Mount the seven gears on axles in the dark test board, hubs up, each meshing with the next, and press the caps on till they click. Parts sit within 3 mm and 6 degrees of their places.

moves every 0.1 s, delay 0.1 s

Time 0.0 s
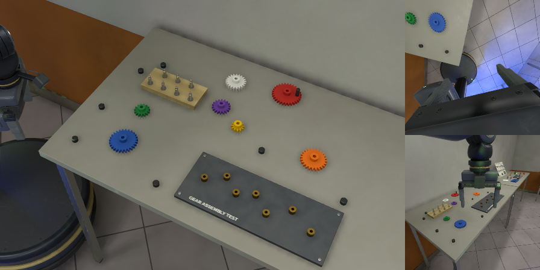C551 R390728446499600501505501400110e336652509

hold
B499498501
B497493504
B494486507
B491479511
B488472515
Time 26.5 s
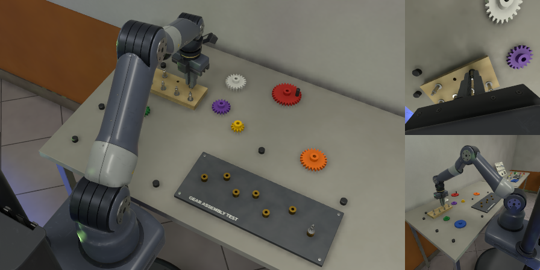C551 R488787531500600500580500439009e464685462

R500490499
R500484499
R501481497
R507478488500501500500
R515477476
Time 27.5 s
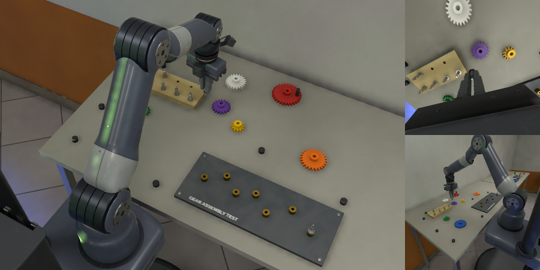C551 R503772506500600500578501437009e467669443

R530495451
R529496451499502500500
R529497452
R529498452499501500500
R530499451500502499500
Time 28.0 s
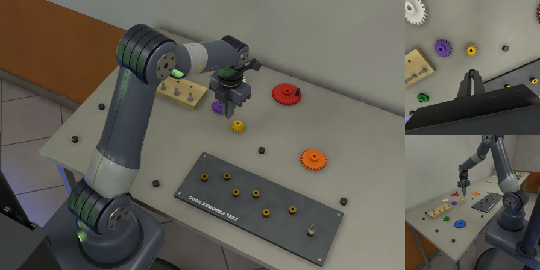C551 R520770477500600500576500435009e471663429

R530499451500502499500
R529500451
R529501453499502500500
R529502452
R529503452499502500500
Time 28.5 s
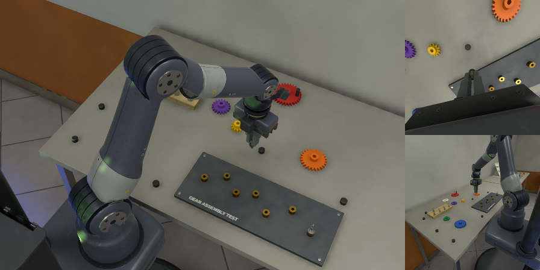C551 R535771451500600500573501432009e476661418

R529504452
R530505452500502499500
R529506453
R527508457499501499500
R524510461499501500500
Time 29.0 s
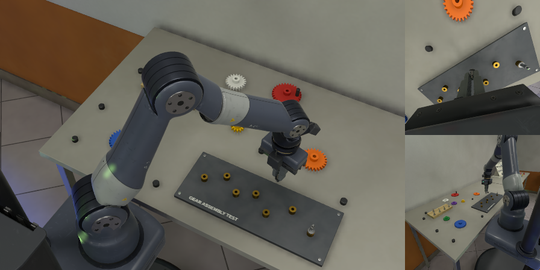C551 R550774426500600500572500430009e484664408

R519511468
R513511476500501500500
R508510486
R504508493
R502505497
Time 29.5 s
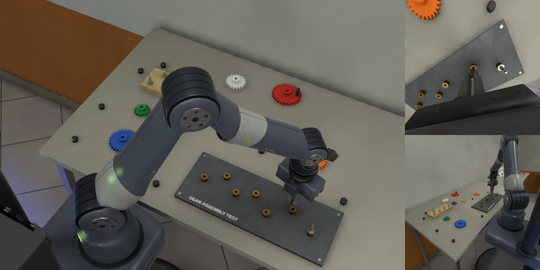C551 R556780416500600500571501429009e491668404

R500502499
hold
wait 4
R499500501
hold
R499500501
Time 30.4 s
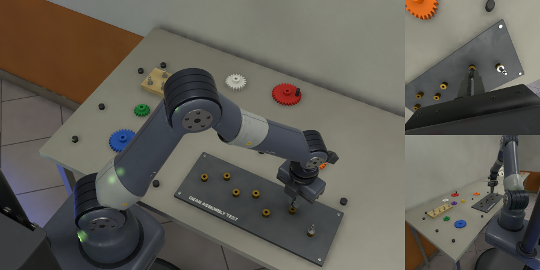C551 R556780417500600500571500429009e492668404

hold
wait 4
R499501499
R499503499
R499504499
R500505499
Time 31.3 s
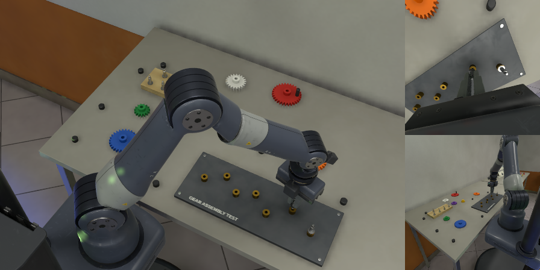C551 R555781416500600500571501429009e492668404

R500506499
R499508500
R499507500
R500505500
hold
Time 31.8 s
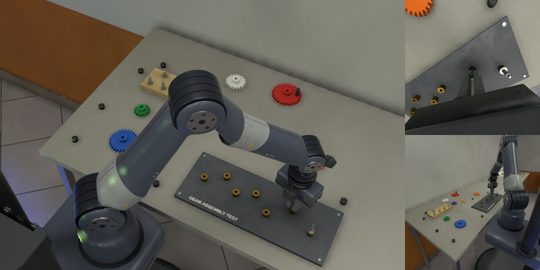C551 R555785416500600500571500429009e494670405

hold
R500501500500500499511
hold
hold
R499500500
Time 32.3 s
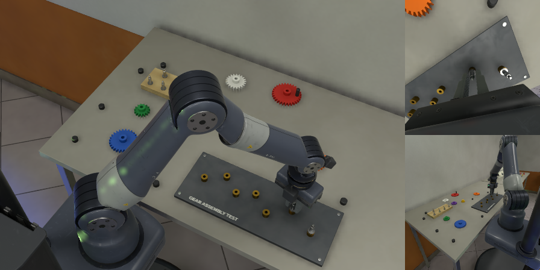C551 R555786416500600500571500429020e494670405

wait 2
R499495500
R499490500
R500484500
R499480501500500500504
R492477510
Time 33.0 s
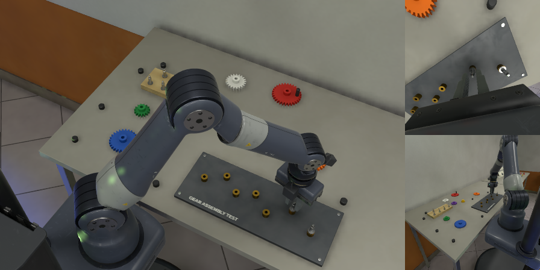C551 R555779417500600500571500429023e491667404

R484478521500499500500
R476481532500498500500
R470485540500498501500
R467489544500497501500
R467492544500497500500
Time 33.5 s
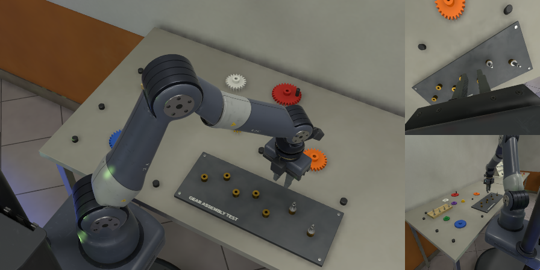C551 R543770435500600500573500432024e479661410

R467494544500497500500
R468495544501498500500
R467496545501498501500
R467496544501497501500
R468497544501497500500
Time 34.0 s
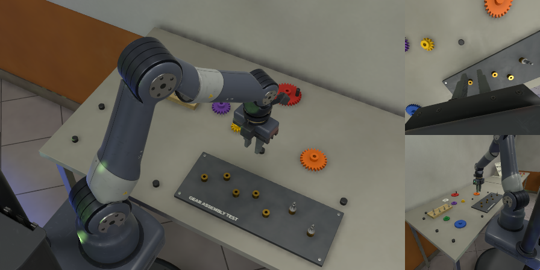C551 R527768457500600500576500435024e470659418

R468498544500497500500
R468499544500497501500
R467499545501497501500
R467500544501498500500
R468501543501498500500
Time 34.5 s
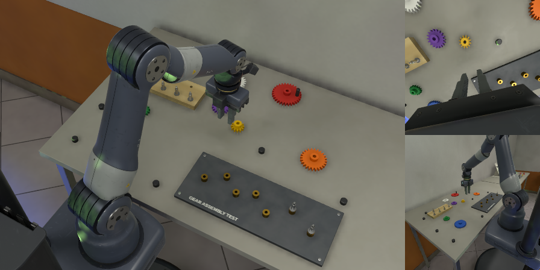C551 R510767482500600500580499439024e465661429

R467501544501497501500
R467501544500497501500
R467502545500497500500
R467503544501497500500
R468503544501497501500
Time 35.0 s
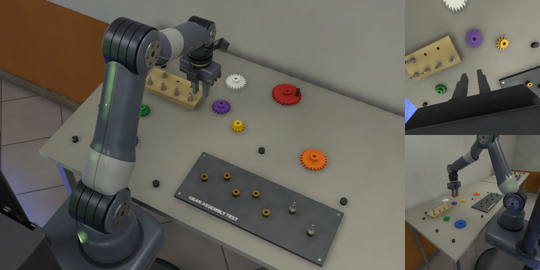C551 R492768507501600499583499444024e460667442

R468504543501497501500
R468506543501498500500
R468507542500498500500
R470509540500497500500
R474510535
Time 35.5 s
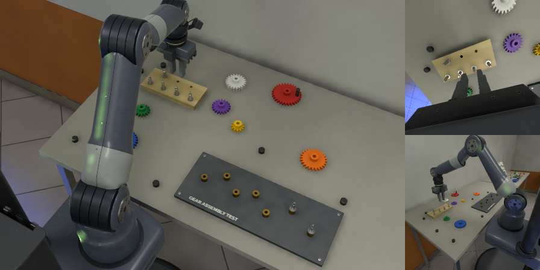C551 R475772531501600499585499447024e455678459

R480511527501498501500
R485512521
R491510512501499500500
R495507506
R499504501
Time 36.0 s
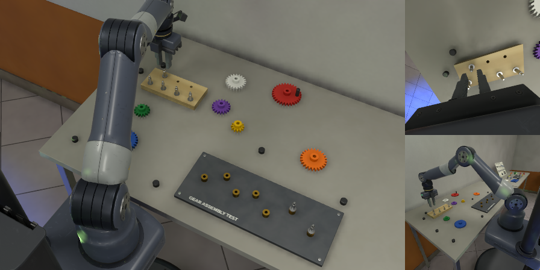C551 R466778543500600500587499450024e452687467

R500502500
hold
hold
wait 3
R501498497
hold
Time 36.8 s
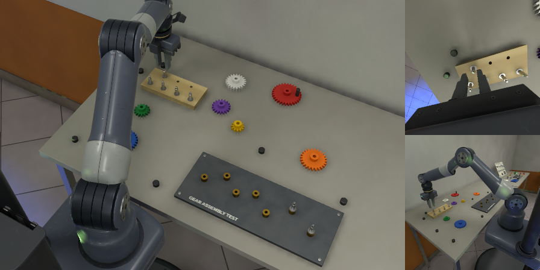C551 R466779543500600500587500450024e452687467

hold
hold
R501503497
R502507496
R502513497
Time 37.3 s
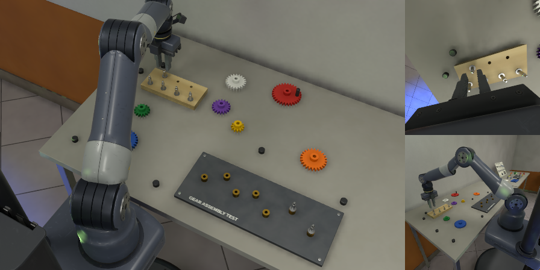C551 R467780543500600500587500450024e453687467

R501517499500500500494
R500514499
R500507499
R500501499
hold
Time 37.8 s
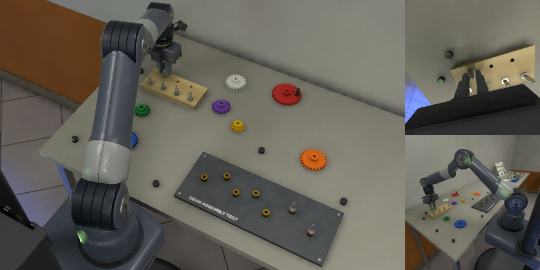C551 R467786543500600500587500450018e453689468

R500499499500500500482
hold
hold
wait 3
R500495499
R500490498
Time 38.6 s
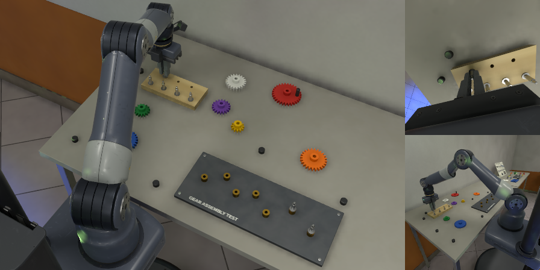C551 R467786543500600499587499450009e453689468

R501485498
R501480498
R505474492
R510471483500501500500
R517474470500502500500
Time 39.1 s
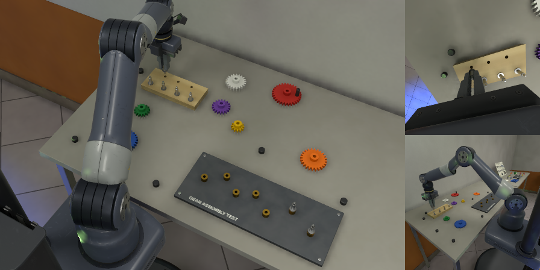C551 R468776540500600500586500450009e453682463

R522478460500502500500
R526483454500503500500
R527488453500503500500
R526491454500503500500
R526493454499503500500
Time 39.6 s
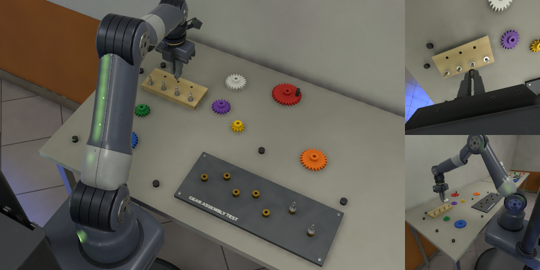C551 R482766516500600501584500445009e457667445

R526495453499502500500
R527497453500502500500
R527498453500503500500
R527498453499503500500
R527499453499503499500
